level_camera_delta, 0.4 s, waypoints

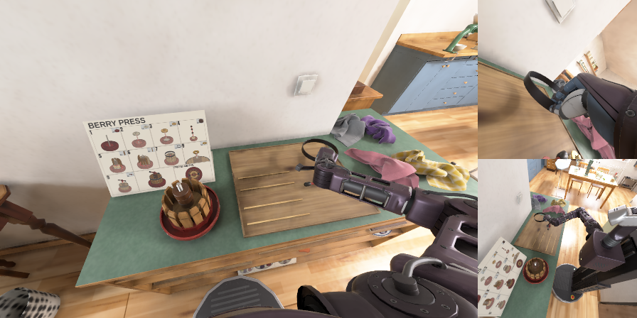R 330 487 445, 24 86 45, 41 -52 75, 0, tips 12 34 104, 19 44 106, 6 45 105, -8 36 46, -19 35 43. Base. Camera 1384, 0 74 68, 100 0 0

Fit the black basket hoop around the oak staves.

R385407491502447501500t507529484i497483492m498484489r500500500l500500500 B500500500
